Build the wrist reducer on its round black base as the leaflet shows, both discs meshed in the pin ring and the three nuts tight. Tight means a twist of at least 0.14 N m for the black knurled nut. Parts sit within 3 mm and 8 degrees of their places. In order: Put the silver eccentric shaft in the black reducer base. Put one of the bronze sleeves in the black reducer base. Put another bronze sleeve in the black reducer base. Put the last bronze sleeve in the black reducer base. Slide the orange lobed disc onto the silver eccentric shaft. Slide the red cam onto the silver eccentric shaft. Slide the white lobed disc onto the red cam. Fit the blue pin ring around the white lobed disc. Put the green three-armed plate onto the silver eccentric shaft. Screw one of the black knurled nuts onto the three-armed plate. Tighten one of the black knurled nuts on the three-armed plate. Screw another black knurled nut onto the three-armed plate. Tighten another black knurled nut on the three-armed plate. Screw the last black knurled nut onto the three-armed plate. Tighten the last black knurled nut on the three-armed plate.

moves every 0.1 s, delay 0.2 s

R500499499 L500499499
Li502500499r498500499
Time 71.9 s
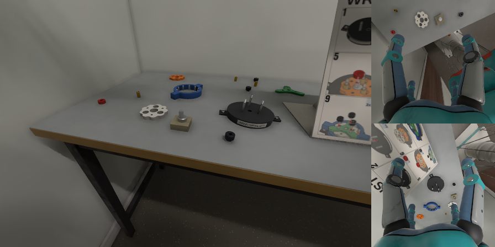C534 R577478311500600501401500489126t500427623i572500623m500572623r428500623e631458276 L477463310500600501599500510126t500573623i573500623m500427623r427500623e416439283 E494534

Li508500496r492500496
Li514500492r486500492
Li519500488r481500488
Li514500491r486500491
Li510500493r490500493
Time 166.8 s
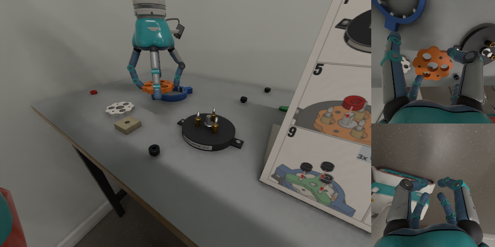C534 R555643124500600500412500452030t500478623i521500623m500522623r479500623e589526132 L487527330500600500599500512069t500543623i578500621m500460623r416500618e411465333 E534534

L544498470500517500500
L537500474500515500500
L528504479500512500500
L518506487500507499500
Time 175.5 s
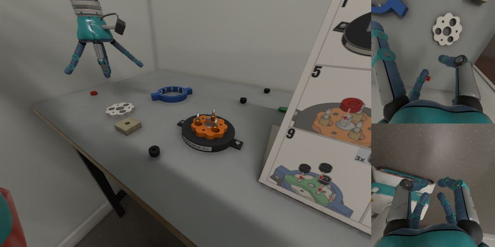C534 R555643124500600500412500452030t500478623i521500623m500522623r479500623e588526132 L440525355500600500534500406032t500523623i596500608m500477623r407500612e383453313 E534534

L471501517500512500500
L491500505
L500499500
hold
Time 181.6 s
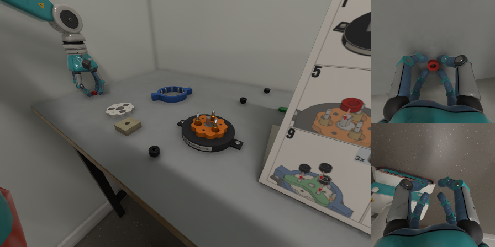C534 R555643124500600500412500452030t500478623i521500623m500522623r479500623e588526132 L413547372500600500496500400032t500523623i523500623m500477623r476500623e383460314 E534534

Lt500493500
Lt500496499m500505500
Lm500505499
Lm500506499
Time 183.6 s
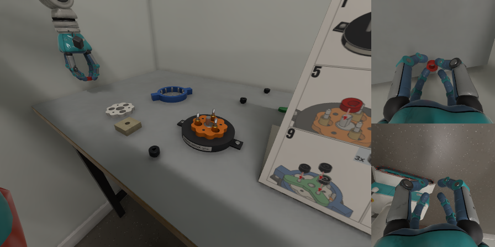C534 R555643124500600500412500452030t500478623i521500623m500522623r479500623e588526132 L414534370500600500496500400018t500514623i523500623m500482625r476500623e381454311 E534534

L512487483t500494497i570500487m500515493r430500487
L523479468t500488494i559500489m500521489r441500489
L532483456t500486492i531500490m500523488r470500490
L537493451i503500499m500522488r497500499
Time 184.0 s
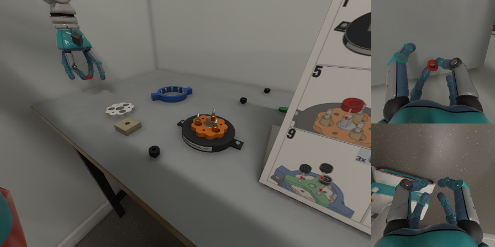C534 R555643124500600500412500452030t500478623i521500623m500522623r479500623e588526132 L418530365500600500496500400018t500515623i567500625m500483624r432500625e380452309 E534534

L540499451t500486492m500521488r505500503
L542500452i495500503r505500503
L546499454i495500503r505500502
L548499457
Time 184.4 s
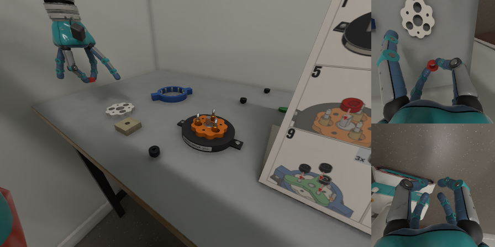C534 R555643124500600500412500452030t500478623i521500623m500522623r479500623e588526132 L435527344500600501496501400017t500514623i581500619m500484624r419500619e378448305 E534534

L550500462i497500501r503500501e520523531
L552499466499500500500e531526538
L556499470
L559500476
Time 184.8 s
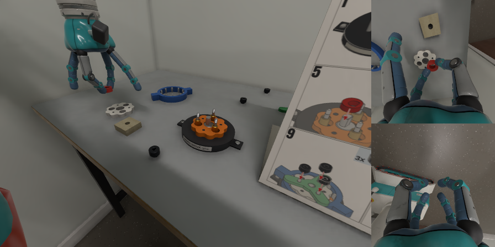C534 R555643124500600500412500452030t500478623i521500623m500522623r479500623e588526132 L456527326501600500495500400017t500514623i576500622m500484624r424500621e384455314 E534534

L562499482500500499500
L563499487
L562499490
L559499491
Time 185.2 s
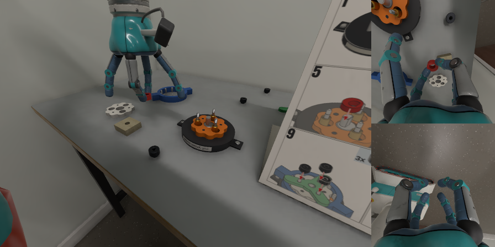C534 R555643124500600500412500452030t500478623i521500623m500522623r479500623e588526132 L483527316501600500495500400017t500514623i576500622m500484624r424500621e408469332 E534534

L553501492
L542504494e543506501
L525509496e526505499
L512511498
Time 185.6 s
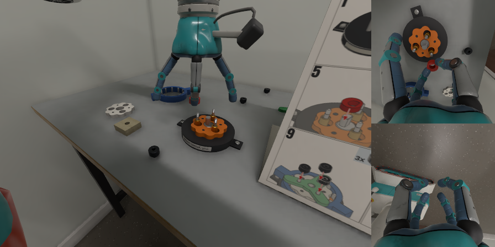C534 R554643124500600500412500452030t500478623i521500623m500522623r479500623e588526132 L508528313501600499496500400017t500514623i576500621m500484624r424500621e436476338 E534534

L504507499
L500501500
hold
hold
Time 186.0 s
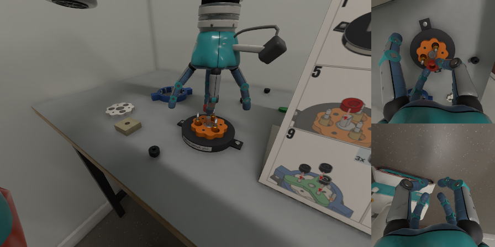C534 R555643124500600500412500452030t500478623i521500623m500522623r479500623e588526132 L513532312501600500496500400017t500514623i576500621m500484624r424500621e444478338 E534534

hold
hold
hold
L500502499502500500500
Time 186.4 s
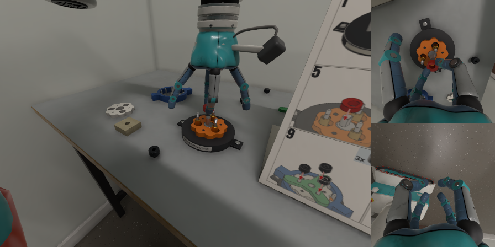C534 R555643124500600500412500452030t500478623i521500623m500522623r479500623e588526132 L513532312501600500495500400017t500514623i576500621m500484624r424500621e444478338 E534534

L500504499504500500500
L500506499
L500506499
L500504499
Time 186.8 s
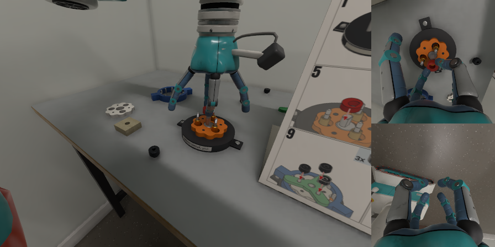C534 R555643124500600500412500452030t500478623i521500623m500522623r479500623e588526132 L513533312501600503495503400017t500514623i576500621m500484624r424500621e444478338 E534534

hold
Lt500486492m500521489
hold
hold
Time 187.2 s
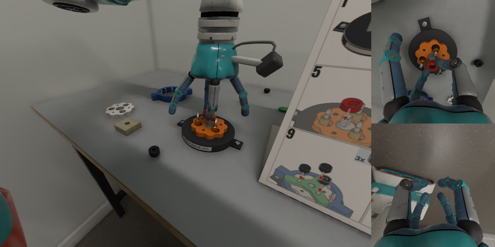C534 R555643124500600500412500452030t500478623i521500623m500522623r479500623e588526132 L513535312501600503495503400017t500514623i576500621m500484624r424500621e445480338 E534534

hold
hold
hold
hold
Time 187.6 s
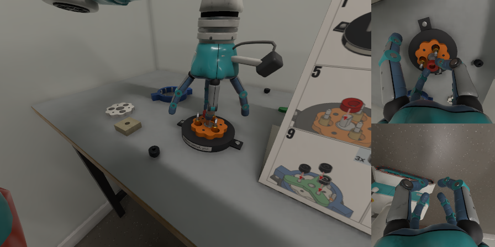C534 R555643124500600500412500452030t500478623i521500623m500522623r479500623e588526132 L513535312501600503495503400017t500514623i576500621m500483624r424500621e445480338 E534534

L499500500
L499501500501501500500
L499502500
L500502500500500500500
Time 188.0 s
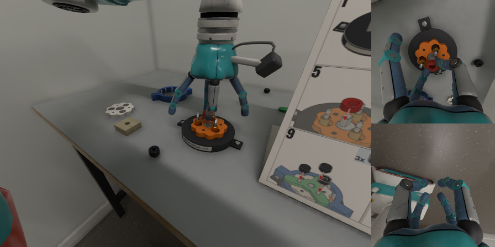C534 R555643124500600500412500452030t500478623i521500623m500522623r479500623e588526132 L513535312501600503495503400017t500514623i576500621m500483624r424500621e445480338 E534534

L500502500
hold
hold
hold
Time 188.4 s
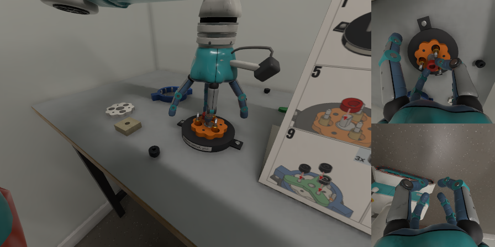C534 R555643124500600500412500452030t500478623i521500623m500522623r479500623e588526132 L513537312501600504495504400017t500514623i576500621m500483624r424500621e445480338 E534534

hold
hold
hold
L500502499
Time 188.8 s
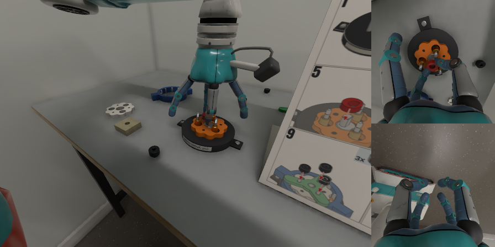C534 R555643124500600500412500452030t500478623i521500623m500522623r479500623e588526132 L513537312501600503495504400017t500514623i576500621m500483624r424500621e445480338 E534534

L500506499501500501500
L500507499
L500506499501500501500
L500503499
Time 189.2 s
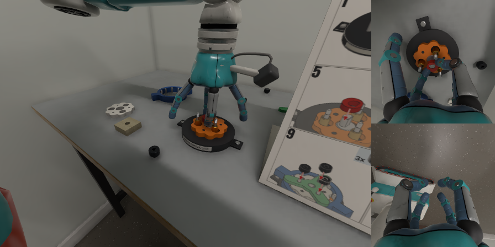C534 R555643124500600500412500452030t500478623i521500623m500522623r479500623e588526132 L513539312500600504495504400017t500514623i576500621m500483624r424500621e445481338 E534534

hold
hold
hold
hold
